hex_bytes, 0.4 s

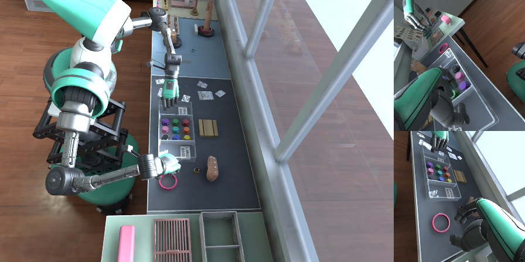R 5 911 513, 0 100 0, 59 0 81, 30, tips 16 24 124, 23 69 125, 6 70 125, -10 40 66, -21 39 60. L -10 990 926, 1 100 0, 1 0 100, 22, tips 16 -21 106, 17 -73 107, 6 -44 73, -10 -40 65, -21 -39 59. Base. Camera 1827, 11 78 62, 99 -14 0

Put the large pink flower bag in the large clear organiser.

800800800800800800AE480080080080080080080080080080080080080080080082C8E77F2807812BA9C4D7FF80580D8037F38078008008008017FF80D800800800800800800
